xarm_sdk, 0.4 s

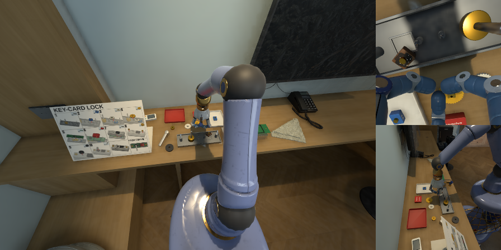R 508 3 65, -3 -1 -100, 71 70 -3, 8, tips 0 -12 132, 10 6 132, -10 6 132. Camera 15 142 701, 62 -8 -78, -12 -99 0
arm.set_servo_cartesian([508.4, 2.5, 64.7, -178.3, -1.0, 134.8])
arm.set_gripper_position(46)
arm.move_thumb(0.0, -12.4, 132.3)
arm.move_index(10.4, 5.9, 131.9)
arm.move_middle(-9.7, 5.6, 132.1)

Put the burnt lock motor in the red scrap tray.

arm.set_servo_cartesian([485.7, -31.7, 50.9, -173.6, -0.7, 95.5])
arm.set_gripper_position(96)
arm.move_thumb(0.0, -15.5, 132.5)
arm.move_index(13.3, 7.8, 132.3)
arm.move_middle(-13.1, 7.5, 132.6)
